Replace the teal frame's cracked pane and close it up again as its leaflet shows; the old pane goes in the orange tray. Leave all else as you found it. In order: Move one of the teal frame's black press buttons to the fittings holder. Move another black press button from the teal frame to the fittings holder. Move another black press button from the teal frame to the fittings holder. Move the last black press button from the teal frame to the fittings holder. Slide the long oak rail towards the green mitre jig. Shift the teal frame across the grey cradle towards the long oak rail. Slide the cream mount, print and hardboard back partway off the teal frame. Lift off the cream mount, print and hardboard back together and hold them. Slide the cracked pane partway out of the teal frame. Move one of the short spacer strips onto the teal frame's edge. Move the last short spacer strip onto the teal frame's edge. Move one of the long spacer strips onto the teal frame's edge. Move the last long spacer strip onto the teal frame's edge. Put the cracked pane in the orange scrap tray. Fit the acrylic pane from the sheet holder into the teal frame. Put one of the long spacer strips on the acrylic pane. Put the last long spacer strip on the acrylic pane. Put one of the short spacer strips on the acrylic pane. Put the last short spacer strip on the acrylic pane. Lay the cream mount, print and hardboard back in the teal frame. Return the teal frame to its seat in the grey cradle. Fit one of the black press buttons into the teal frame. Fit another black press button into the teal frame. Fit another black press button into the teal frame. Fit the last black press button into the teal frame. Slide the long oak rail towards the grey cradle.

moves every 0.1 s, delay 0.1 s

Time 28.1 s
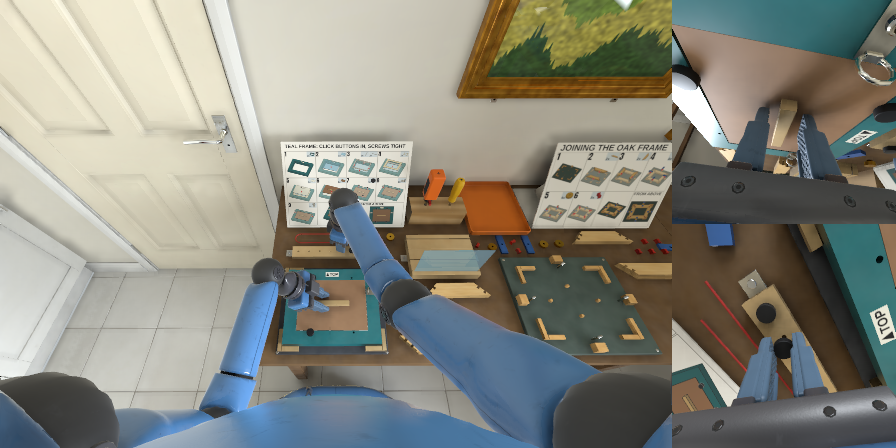C555 R504706370500600501466501406019e533634297 L492706323555583500500500600031e446654244 E500555

R499508500
R498516500
R499515500
R500510500
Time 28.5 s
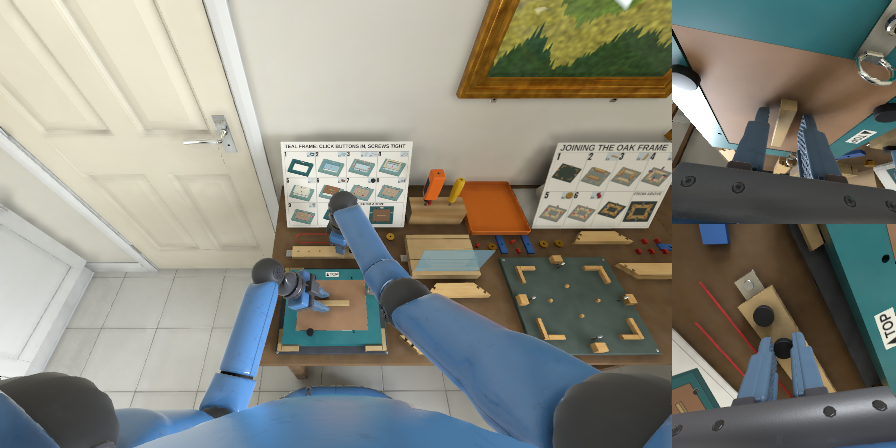C555 R504710370500600500466500406019e533633297 L492706323555583500500500600031e446654244 E500555

R500505500
hold
L500501501
hold
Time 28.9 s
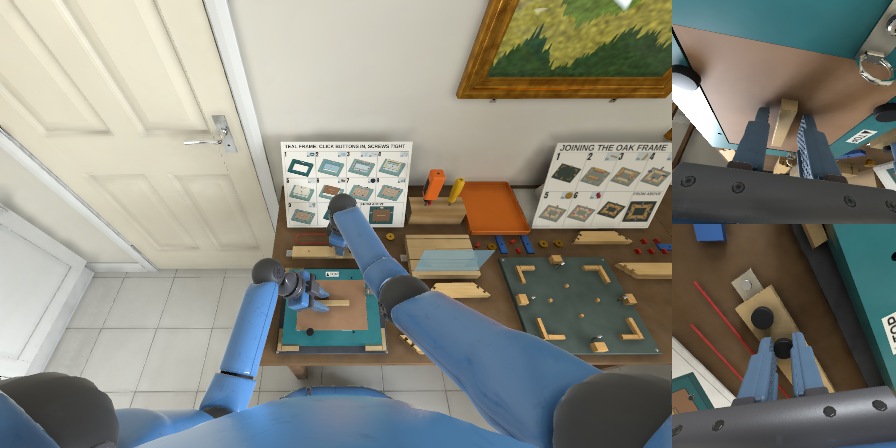C555 R504711371500600501466501406019e532633299 L492706324555583501500500600031e446654245 E500555

hold
R500503500
R500500500
hold
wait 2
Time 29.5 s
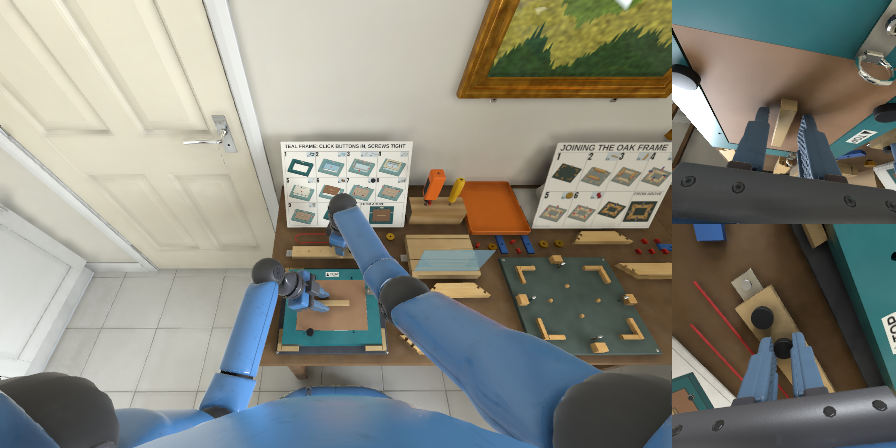C555 R504711370500600501466501406019e532633298 L492706323555583500500500600031e446654244 E500555

hold
R500501500
R500503500
hold
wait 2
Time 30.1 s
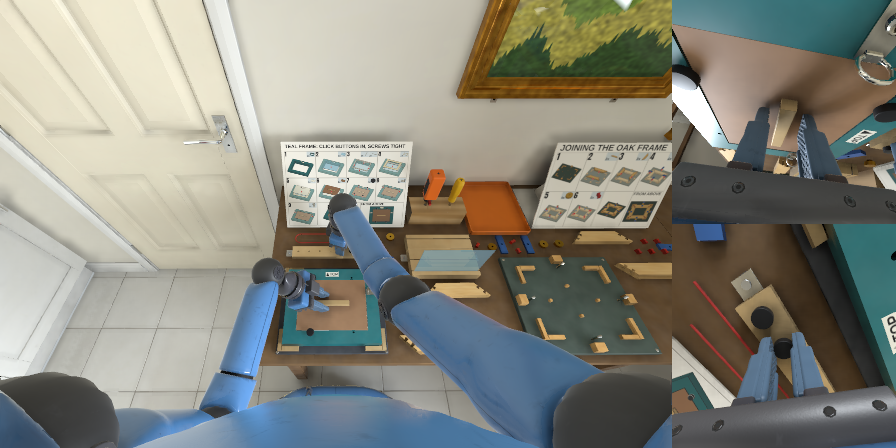C555 R504711371500600501466501406019e532633298 L492706324555583501500500600031e446654245 E500555

hold
R501503500
R500503499
hold
R499503500
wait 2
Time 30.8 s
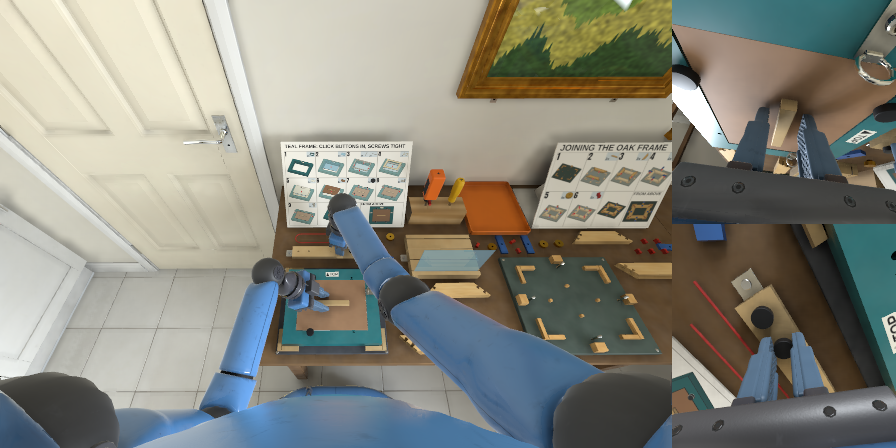C555 R503711371500600501466501406019e532633298 L492706324555583500500500600031e446654245 E500555

R501502500
hold
R500501500
R500502500
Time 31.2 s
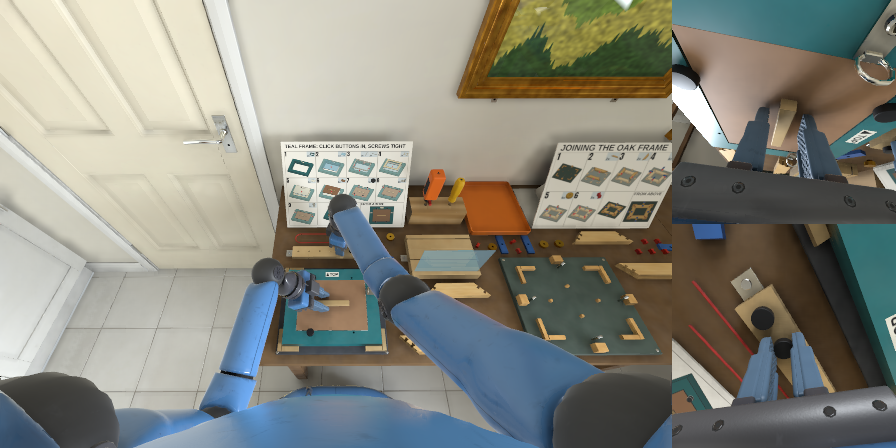C555 R504712371500600501466501406019e532632298 L492706323555583500500500600031e446654244 E500555

R500502500
R500502500
R500503500
hold
